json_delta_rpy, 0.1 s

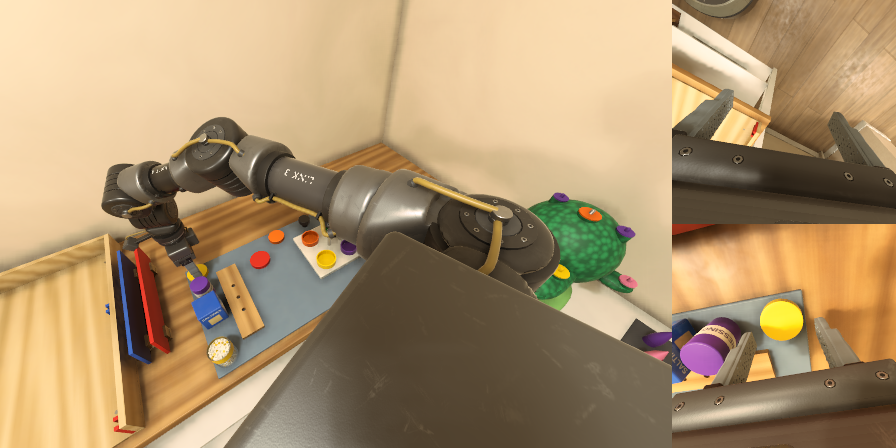R 652 -153 854, 0 0 -100, 95 -31 0, 68. L 333 476 1081, 0 0 -100, 0 100 0, 110. Base. Head -54 48. Camera 96 -64 1457, 39 -55 -74, -81 -58 0

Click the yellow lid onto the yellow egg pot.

{"right": {"position": {"x": -0.3, "y": 0.4, "z": -3.3}}}
